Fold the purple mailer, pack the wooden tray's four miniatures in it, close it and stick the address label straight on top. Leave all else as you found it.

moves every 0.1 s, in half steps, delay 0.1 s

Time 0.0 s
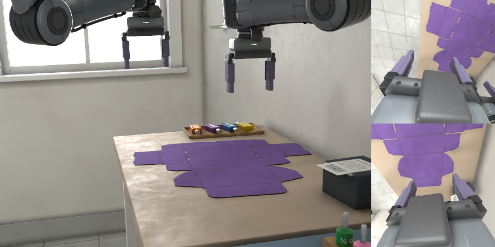C513 R540545535500600500598500521094e569494458 L473530555500600500598500521094e428498481

hold
R485524508 L484524496
R463562524 L461562491
R446586532 L441586487
R444588534 L439590485
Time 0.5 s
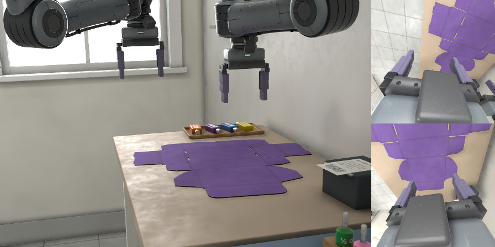C513 R534554539500600500598500521094e561497459 L467539554500600500598500521094e426500477

R461564526 L441590485
R485526510 L443588487
L459564489
L485526494
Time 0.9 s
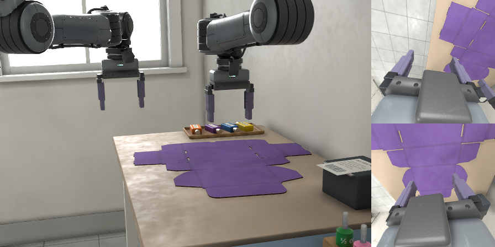C513 R527565543500600500598500521094e543501462 L454559551500600499598500521094e422502468

R500500500
L500500502
R500500500
B500501497
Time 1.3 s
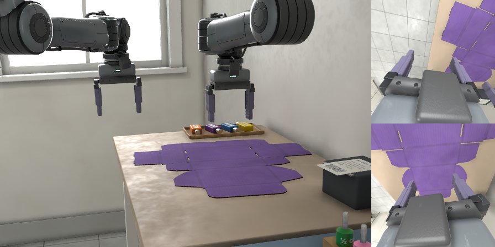C513 R528565543500600500598500521094e543501462 L453560551500600500598500521094e422502466

B500503491
B500506482
B501510473
B501513464
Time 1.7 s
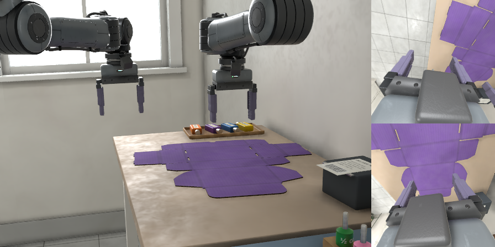C513 R529565541500600500598500518094e542501460 L455560552500600500598500517094e421502468

B501516456
B501518448
B502520442
B502522436
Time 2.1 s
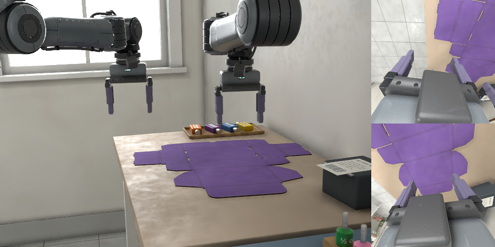C513 R533565532500600500600500503094e535501451 L462560553500600500600500503094e416502475

B502524431
B503525427
B503526424
B503528422
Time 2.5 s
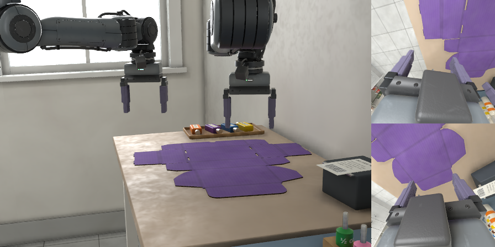C513 R537565518500600500598500481094e522501439 L472560554500600500598500481094e410502487

B503528421
B503527421
B503527422
B503526424
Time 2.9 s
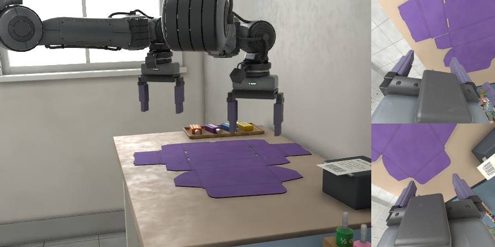C513 R538565501500600500591500458094e503501428 L484560553500600500591500458094e407502503

B503525427
B502524431
B502522437
B502520443
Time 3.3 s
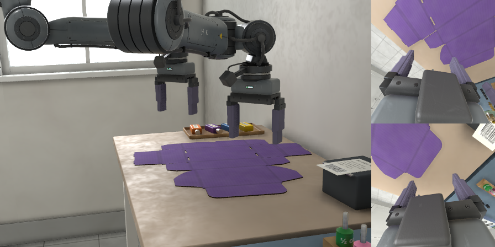C513 R535565487500600500579500439094e485501423 L493560549500600500579500439094e408502517

B501518449
B501515457
B501512465
B501509473
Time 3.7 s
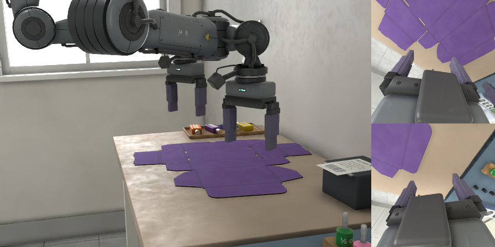C513 R531565477500600500569500428094e471501422 L499560545500600500569500427094e410502527

B500506482
B500503491
hold
hold
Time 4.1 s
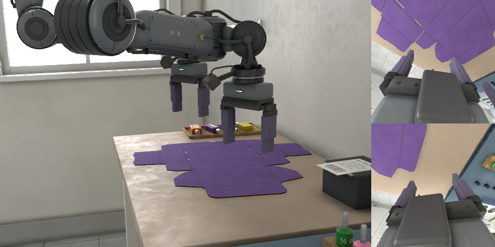C513 R529565474500600500565500424094e466501422 L501560543500600500565500424094e412502531

hold
hold
hold
R500498500e509506489 L500498500e500506502
Re521516476 Le500516502
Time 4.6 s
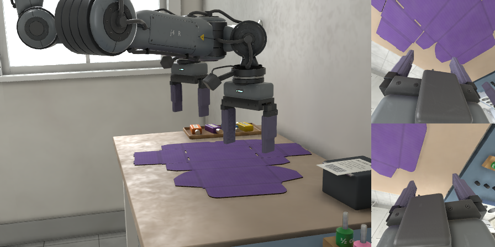C513 R530565474500600500566500424094e466501422 L501560544500600500565500424094e412502531

Re530524469 Le500526504
Re532526467 Le500530504
Re530524469 Le502528504
R500500500e525520479 L500500500e502522504
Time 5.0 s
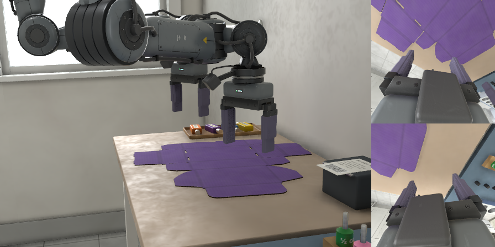C513 R530565474500600500565500424094e472505416 L501560543500600500565500424094e411507531

Re513512489 L500502500e502514502
hold
hold
R500502500
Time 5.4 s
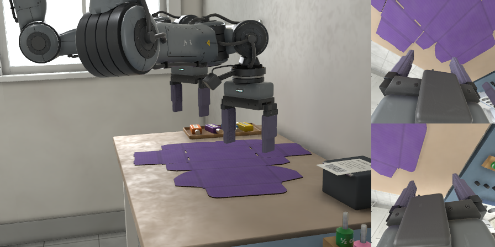C513 R530565474500600500566500424094e475508412 L501560543500600500565500424094e412510532

L500500500
hold
hold
Re480500502
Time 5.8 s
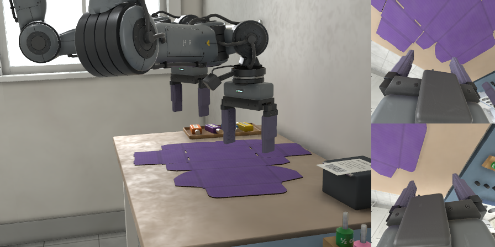C513 R530565474500600500566500424094e475508413 L501560543500600500565500424094e412510532

Re465498504
Re467498504
Re469498504
Re471498507
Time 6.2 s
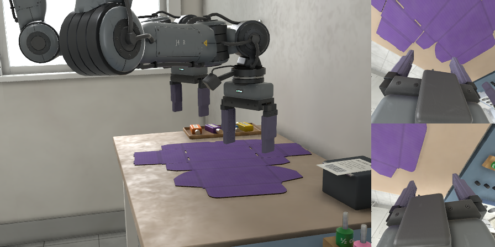C513 R530565474500600500566500424094e470508413 L501560543500600500565500424094e412510532

Re471496509
Re473496509
R500504504500502500460 L498504504500502500460
R502534530500516500460 L475524525500514500460
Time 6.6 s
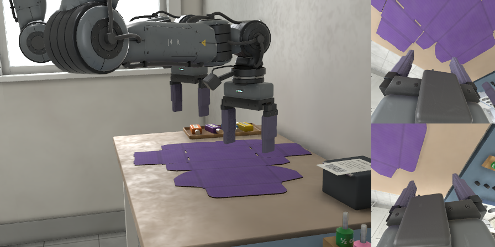C513 R530565474500600500565500424094e464507415 L501560544500600500565500424094e412510532

R505570563500532500460 L448548552500528500460
R502586583502540500500 L434560567500536500500
R505588581502540498500e519512579 L434560567500538500500
R506590567500536498460 L436560563500538500460
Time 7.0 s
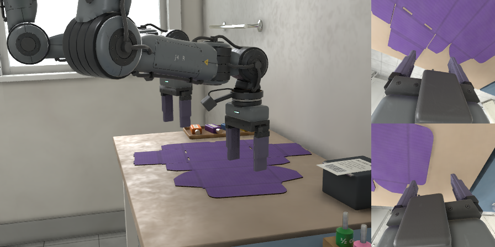C513 R530581488499600500545500411079e467510426 L490571555500600500547500412077e404511530

R506590553500528500460 L436560563502536500460
R502558532500516500460 L436560565502536500460
R499518512500506498460 L436560563500536498460
R500500496500500498460 L446568550500530498460
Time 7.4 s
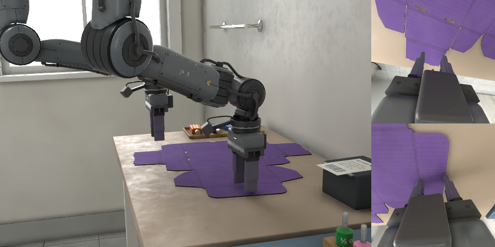C513 R531596499500600500529500404044e470511441 L476584570500600500520500402034e397511529

R500500496502498500463 L457572539500524500500
L477546527500514500500
R502500502500500500500
hold
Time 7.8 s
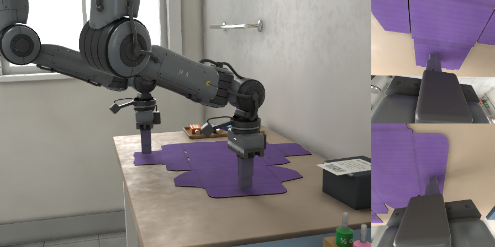C513 R531596498500600501529501404000e470510441 L468596577500600500505500400000e395511533

L500500498
L498502500
R500512500 L500512500
R500524500 L500524500
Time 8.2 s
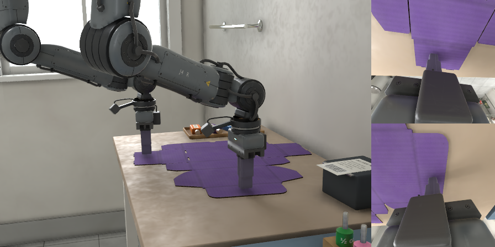C513 R532596498500600500529500404000e470510441 L468596577500600500505500400000e395511533

R500518500 L500518500
L498514498
R504512500500492500500 L484514482500494500500
R512512499500484500500 L466514460500484500500
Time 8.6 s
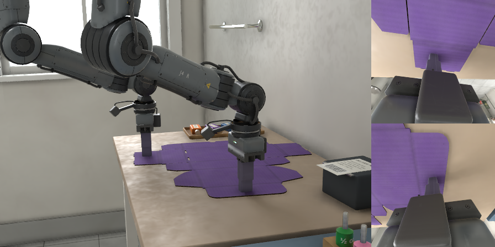C513 R532598498499600500529500404000e470510442 L468598577501600500506500400000e396511533

R530512498500476498500 L462514431500476502500
R547512493500470500500 L470514412498470502500
R563512495500468500500 L483514405498468500500
R566512500500468498500 L489514402498468500500
